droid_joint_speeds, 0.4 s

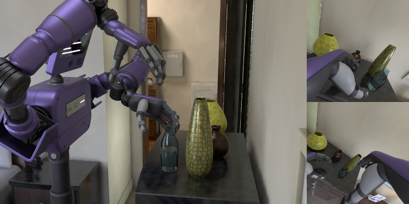R joints 151 54 -95 105 107 -99 52, 550 -372 404, 0 0 -100, 100 0 0, 168, tips 26 -19 216, 37 182 218, 7 183 219, -22 184 213, -49 181 180. L joints 121 13 -100 127 45 -77 173, 616 -179 140, 35 -77 -54, -91 -41 -1, 116, tips 27 -11 218, 37 -153 219, 7 -153 219, -22 -154 213, -48 -157 191. Torso joints 724. Camera 863 -1756 646, -17 96 -23, 99 17 -1

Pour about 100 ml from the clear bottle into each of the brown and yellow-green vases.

[0.01, 0.00, 0.00, 0.01, 0.00, 0.00, 0.01, 0.00, 0.000, 0.000, 0.000, 0.000, 0.000, 0.000, 0.000, 0.000, 0.000, 0.000, 0.000, 0.000, 0.000, 0.000, 0.000, -0.60, -0.27, 0.28, -0.09, -0.44, -0.64, 0.00, 0.31, 0.000, 0.000, 0.000, 0.000, 0.000, 0.000, 0.000, 0.000, 0.000, 0.000, 0.000, 0.000, 0.000, 0.000, 0.000, 0.001]
